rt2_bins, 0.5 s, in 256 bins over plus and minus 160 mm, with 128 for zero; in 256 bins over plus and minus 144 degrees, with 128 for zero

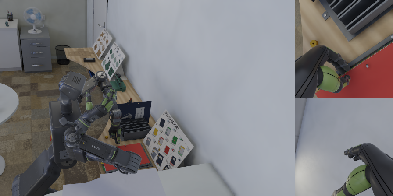R 140 -298 1511, 32 76 56, 75 -56 34, 96, tips 15 -12 123, 21 106 124, 4 106 125, -13 107 122, -28 104 102. L 369 118 857, 2 -59 -81, -2 -81 59, 8, tips 14 -37 123, 22 -60 126, 6 -60 126, -10 -42 56, -22 -42 51. Base. Camera -91 -1352 2117, 35 80 -50, 93 -34 10

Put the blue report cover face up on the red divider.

0 128 128 128 128 128 128 0 128 128 128 128 128 128 128 128 128 128 128 128 128 128 128 125 122 200 142 129 129 224 129 131 129 129 128 128 128 128 128 128 128 132 128 129 132 128 128 128
